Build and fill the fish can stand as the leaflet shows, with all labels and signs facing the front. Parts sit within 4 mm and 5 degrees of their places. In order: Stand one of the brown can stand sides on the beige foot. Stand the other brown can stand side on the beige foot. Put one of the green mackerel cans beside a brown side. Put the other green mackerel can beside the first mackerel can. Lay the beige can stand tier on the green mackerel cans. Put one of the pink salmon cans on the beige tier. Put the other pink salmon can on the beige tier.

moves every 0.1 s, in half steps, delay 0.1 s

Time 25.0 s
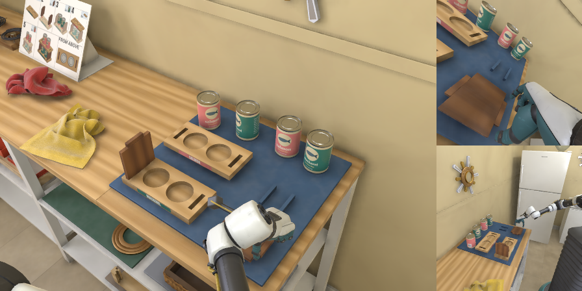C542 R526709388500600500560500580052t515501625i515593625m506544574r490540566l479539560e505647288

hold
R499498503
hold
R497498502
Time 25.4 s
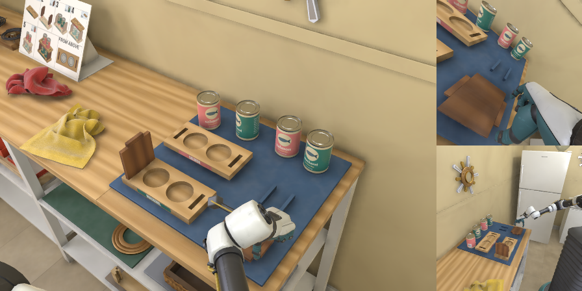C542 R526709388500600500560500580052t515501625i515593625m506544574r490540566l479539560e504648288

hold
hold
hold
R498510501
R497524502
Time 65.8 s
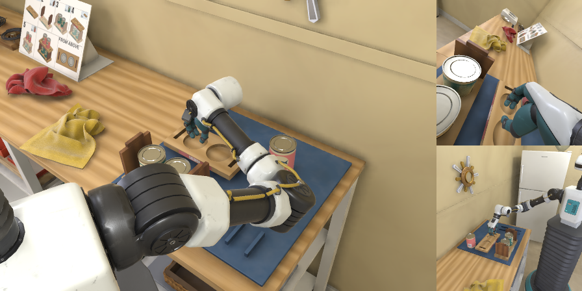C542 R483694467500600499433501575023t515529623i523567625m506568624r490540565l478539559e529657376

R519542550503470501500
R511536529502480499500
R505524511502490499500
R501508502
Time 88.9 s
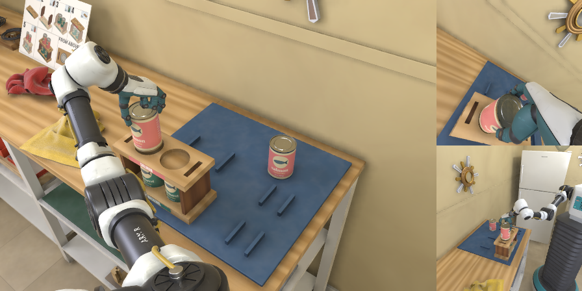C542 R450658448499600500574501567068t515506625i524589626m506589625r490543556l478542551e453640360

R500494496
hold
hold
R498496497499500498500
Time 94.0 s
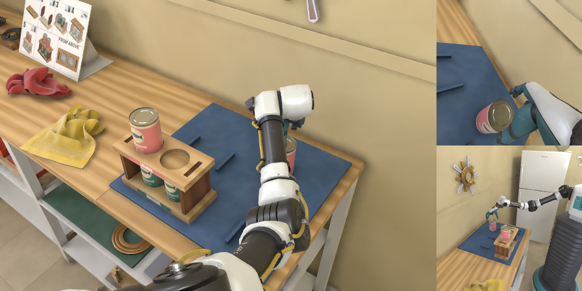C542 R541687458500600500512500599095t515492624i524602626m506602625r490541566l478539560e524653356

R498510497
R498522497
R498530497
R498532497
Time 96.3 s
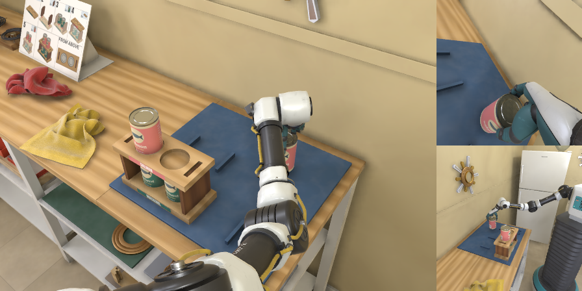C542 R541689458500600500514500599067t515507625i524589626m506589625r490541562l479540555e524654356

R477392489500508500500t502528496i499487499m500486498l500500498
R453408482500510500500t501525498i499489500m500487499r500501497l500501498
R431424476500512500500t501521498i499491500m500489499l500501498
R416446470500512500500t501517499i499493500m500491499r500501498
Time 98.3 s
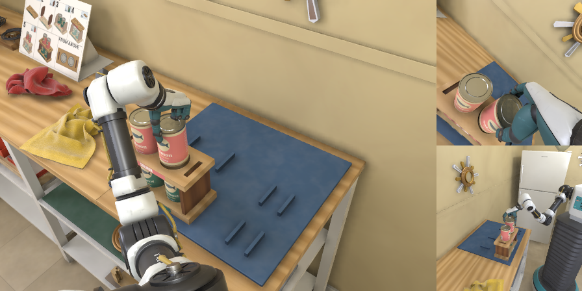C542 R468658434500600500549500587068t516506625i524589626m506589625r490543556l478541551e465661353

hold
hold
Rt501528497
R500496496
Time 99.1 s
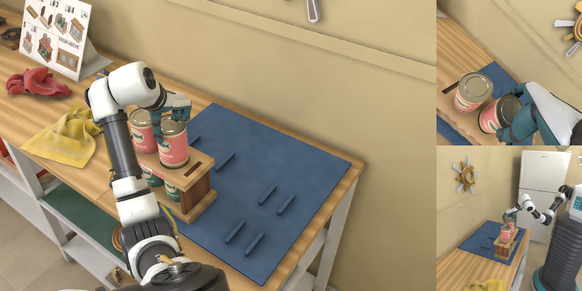C542 R468658434501600499549500587068t515506625i524589626m506589625r490543556l478541551e465661353

R498504497
R498506497i499485499m501484497
R500508496502502499500
R498508497
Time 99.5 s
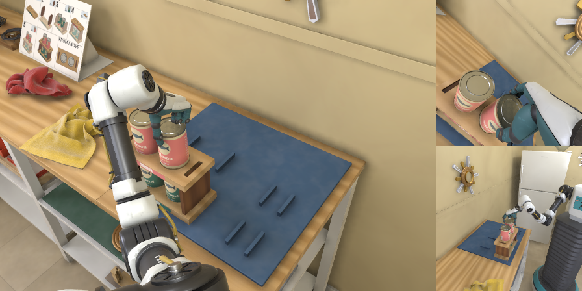C542 R468661434501600499550500587068t515506625i524589626m506589625r490543556l478541551e465662352

R498504497500500500500i498486500
R498500497
Rt501529496i498487500m500486498
hold
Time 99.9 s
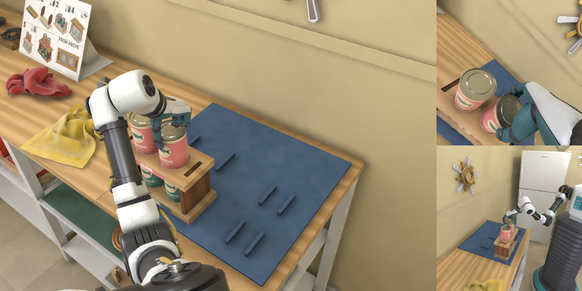C542 R468663434501600499550500587068t516506625i524589626m506589625r490543556l478541551e466663351

hold
Rt500515499i499493500m500492499
Rt500499500i500499500m500499500
R498494497t500498500i500502500m500502500
Rt500496500i500504500m500504500
Rt500490500i500511500m500510500r500499502l500499501
Rt500490500r500500504l501497503
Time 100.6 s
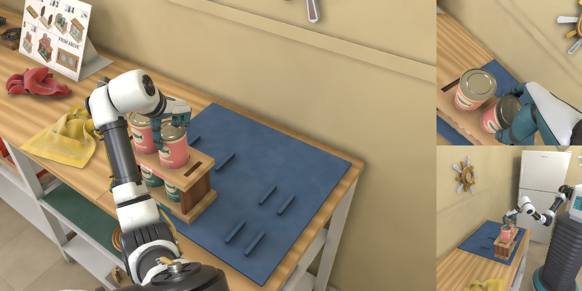C542 R468663434501600499550500587073t515503624i524591626m506592625r490543556l478541551e465663351

Rt500494500i499504500m500504500r500499505l501498505
R499494498r500497505l500499503
R499478498t500501500r500497504l500500502
R500456496r500498503l500501503
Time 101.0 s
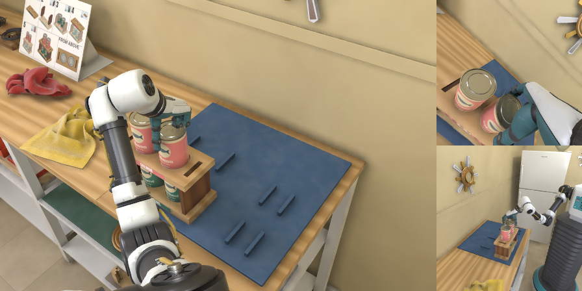C542 R468662434501600499550500587090t515494624i524599626m506599625r490542561l479539555e465663351

R498432492504502500500r500501503
R493414488509506499500r500500502l500501503
R489410486512508497500r500500502l500500502
R489414486512508497500
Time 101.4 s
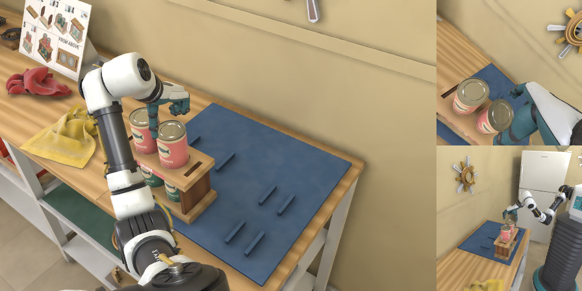C542 R468650433501600503552497586088t515495624i523598626m506598625r490540565l478540558e463657355

R493430488511506498500l501499501
R496450490508504498500
R499474494
hold
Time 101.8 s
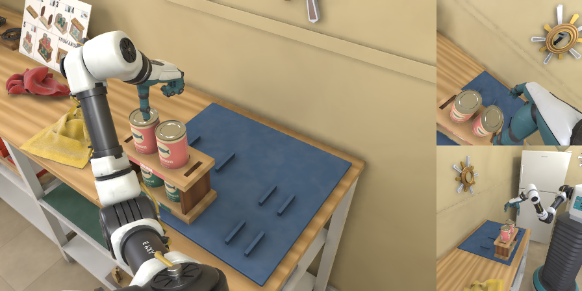C542 R466635432503599510556490583088t515495624i523598626m506598625r490540566l479539560e458651357

hold
hold
hold
R498498497
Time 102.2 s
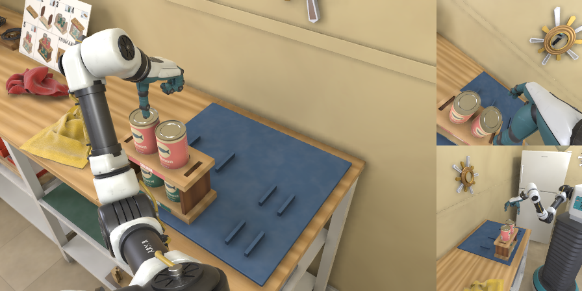C542 R466634432504599510556489582088t515495624i523598626m506598625r490540566l479539560e457650357

hold
R498498497
hold
hold
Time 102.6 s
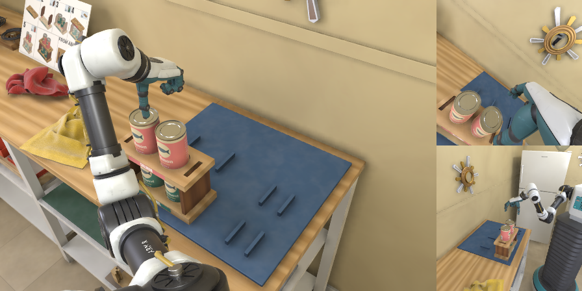C542 R466635432504599510556489582088t515495624i523598626m506598625r490540566l479539560e457650357

R498496497
done
